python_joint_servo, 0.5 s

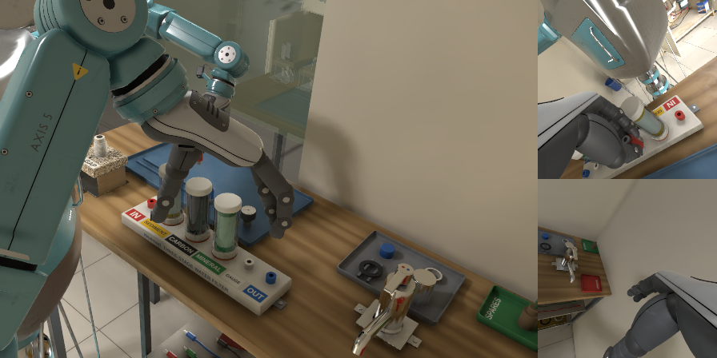R joints 101 57 -42 113 81 -115 47, 418 -302 466, 0 0 -100, 100 -1 0, 96, tips 15 -12 123, 21 106 124, 4 106 125. L joints 111 71 -115 105 130 -79 -95, 352 311 189, 1 0 -100, 50 87 0, 9, tips 15 -33 124, 24 -56 125, 6 -59 126. Torso joints 373. Base. Camera 425 -706 771, 8 84 -53, 99 -3 10
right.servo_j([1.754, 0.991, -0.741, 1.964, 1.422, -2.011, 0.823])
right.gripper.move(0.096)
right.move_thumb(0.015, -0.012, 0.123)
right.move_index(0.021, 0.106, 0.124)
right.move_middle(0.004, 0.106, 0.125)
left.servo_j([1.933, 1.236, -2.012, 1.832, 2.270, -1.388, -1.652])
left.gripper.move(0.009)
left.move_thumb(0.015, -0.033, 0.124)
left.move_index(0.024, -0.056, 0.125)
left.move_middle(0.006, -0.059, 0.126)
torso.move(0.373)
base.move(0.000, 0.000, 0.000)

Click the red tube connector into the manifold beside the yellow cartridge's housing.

right.servo_j([1.755, 0.991, -0.742, 1.963, 1.421, -2.011, 0.823])
left.servo_j([1.963, 1.500, -1.970, 2.202, 2.186, -1.400, -1.481])
left.gripper.move(0.000)
left.move_thumb(0.018, -0.061, 0.113)
left.move_index(0.021, -0.043, 0.120)
left.move_middle(0.005, -0.044, 0.118)
